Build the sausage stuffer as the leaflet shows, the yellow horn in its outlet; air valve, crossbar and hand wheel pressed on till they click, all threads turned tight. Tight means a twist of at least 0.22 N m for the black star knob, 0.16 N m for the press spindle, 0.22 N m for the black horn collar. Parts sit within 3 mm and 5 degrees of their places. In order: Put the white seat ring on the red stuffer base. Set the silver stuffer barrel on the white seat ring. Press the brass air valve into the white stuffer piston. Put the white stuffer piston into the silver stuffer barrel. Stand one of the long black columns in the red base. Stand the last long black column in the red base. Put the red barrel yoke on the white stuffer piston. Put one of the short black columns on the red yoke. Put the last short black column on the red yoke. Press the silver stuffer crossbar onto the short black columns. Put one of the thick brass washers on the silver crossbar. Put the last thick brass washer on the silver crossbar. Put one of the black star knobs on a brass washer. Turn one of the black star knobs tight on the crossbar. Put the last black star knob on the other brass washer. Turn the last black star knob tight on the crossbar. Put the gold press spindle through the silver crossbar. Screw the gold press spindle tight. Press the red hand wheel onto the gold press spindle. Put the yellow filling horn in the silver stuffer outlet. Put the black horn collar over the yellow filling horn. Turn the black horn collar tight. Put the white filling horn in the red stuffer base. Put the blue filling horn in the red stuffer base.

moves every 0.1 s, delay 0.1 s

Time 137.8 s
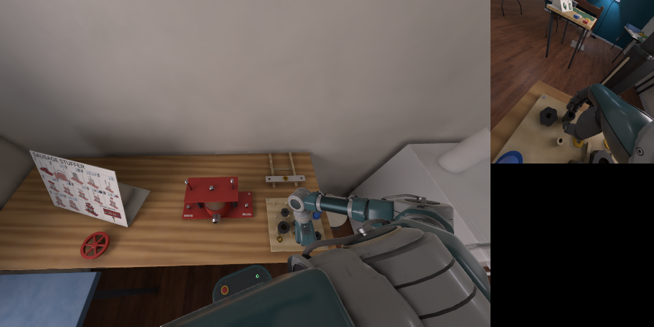C556 R563700287524597501501501400024t515528625i523565626m506568625r490540566l479539560e596601277

Ri500493500m500495500
Rt499504500i500493500m500495500
Rt500499500i500498499m500495500
Rm500495500
Rt501506498i499494498m500498499
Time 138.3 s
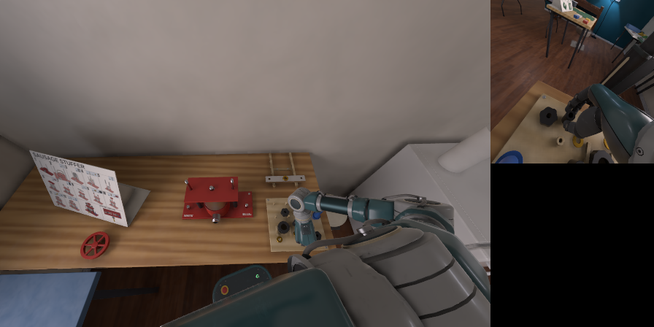C556 R563700287524597501501501400017t515528625i524559626m506560626r490540566l479539560e596601277

Rt501517496i499490498m500496498r500500498l500500498
Rt501522494i498489497m500495497r500500497
Rt502520494m500493497l501500497
Ri498489496m500492496r500500497l501501497
Rm499491496r500500497
